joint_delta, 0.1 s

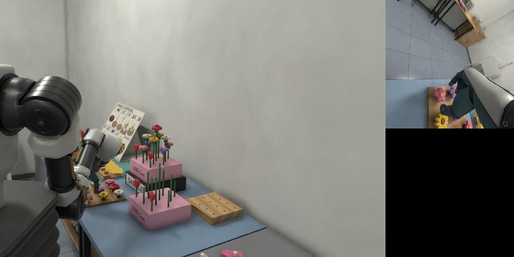R joints 26 -7 91 28 -95 -79, 533 -92 64, 26 -3 -97, 11 99 0, 33, tips 15 14 124, 15 80 125, 6 44 74, -10 40 66, -21 39 60. Torso joints 362. Base. Camera -632 -452 587, 98 -3 -22, -2 -100 5

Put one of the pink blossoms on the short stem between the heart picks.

R497502490502511494499t500501500i500500500m500500500r500500500l501500500 B500500500
